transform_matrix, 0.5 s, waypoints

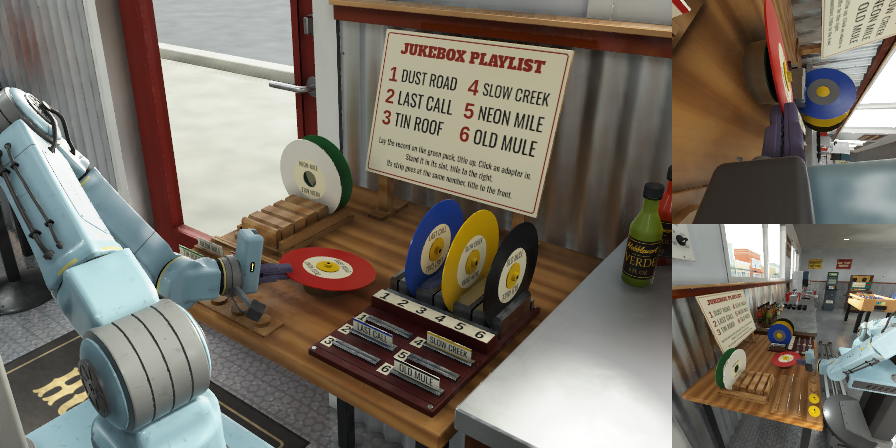R 458 195 54, 91 -37 -20, 18 -7 98, 1. Base. Camera -249 -561 647, 67 60 -44, 65 -76 -3
matrix: 0.376 0.184 0.908 0.458 0.926 -0.070 -0.370 0.195 -0.004 0.980 -0.197 0.054; gripper: 0.001
base: 0.000 0.000 0.000

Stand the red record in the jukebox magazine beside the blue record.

matrix: 0.642 0.322 0.696 0.447 0.749 -0.461 -0.476 0.198 0.168 0.827 -0.537 0.159; gripper: 0.000
